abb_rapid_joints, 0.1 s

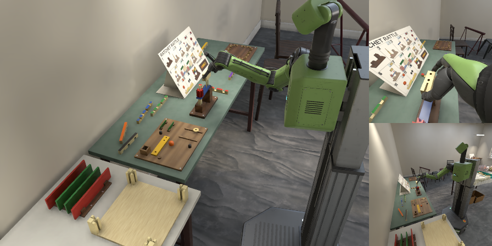R joints 16 43 106 -98 110, 527 -493 191, 56 -11 -82, -19 -98 0, 40, tips 15 9 124, 15 85 126, 7 45 63, -11 43 55. Torso joints 686. Base. Camera 212 1135 1131, 21 -76 -61, -97 -24 -5
MoveAbsJ [15.7,43.2,106.4,-98.2,110.3], vmax, fine, tool0;
g_MoveTo 40.4;
Set_thumb [14.8,9.4,124.4];
Set_index [15.2,84.6,125.5];
Set_middle [6.6,45.1,62.7];
Set_ring [-10.7,42.8,55.5];
Set_torso [685.9];
Set_base [0.0,0.0,0.0];

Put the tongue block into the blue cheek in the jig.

MoveAbsJ [15.4,43.2,106.1,-97.7,110.1], vmax, fine, tool0;
g_MoveTo 25.3;
Set_thumb [15.6,20.1,123.7];
Set_index [15.8,73.7,124.4];
Set_middle [6.6,44.3,63.2];
Set_ring [-10.3,42.4,55.8];
